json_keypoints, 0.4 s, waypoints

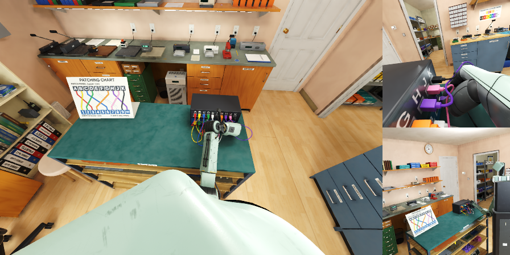R 594 392 921, 52 47 -71, 67 -74 0, 0, tips 14 47 146, 21 72 151, 8 54 76, -13 51 67. Base. Head 59 52. Camera 66 62 1606, 32 53 -79, 86 -51 0
{"arm": {"points": [531.8, 335.7, 1006.1, 587.7, 399.8, 920.9, 601.1, 385.0, 920.8], "thumb": [14.1, 47.4, 146.3], "index": [21.4, 72.1, 150.5], "middle": [8.3, 54.1, 75.7], "ring": [-13.4, 51.4, 67.4]}, "base": [0.0, 0.0, 0.000], "head": [1.030, 0.907]}

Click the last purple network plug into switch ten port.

{"arm": {"points": [541.1, 349.7, 1013.5, 592.5, 406.3, 920.5, 605.6, 391.1, 920.6], "thumb": [23.8, 76.1, 134.0], "index": [27.4, 37.6, 134.3], "middle": [8.3, 53.2, 76.3], "ring": [-13.3, 50.6, 67.9]}, "base": [0.0, 0.0, -0.001]}
